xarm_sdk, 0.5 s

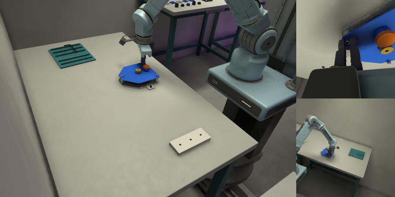R 450 -261 48, 1 1 -100, 36 93 1, 8. Base. Camera 924 502 543, -44 -65 -62, -85 52 6
arm.set_servo_cartesian([450.4, -261.1, 47.7, 179.5, 0.2, 159.1])
arm.set_gripper_position(93)
base.move(0.0, 0.0, 0.0)

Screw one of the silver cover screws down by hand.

arm.set_servo_cartesian([448.4, -259.0, 47.7, 180.1, 0.0, 116.4])
arm.set_gripper_position(2)
base.move(0.0, 0.1, 0.0)
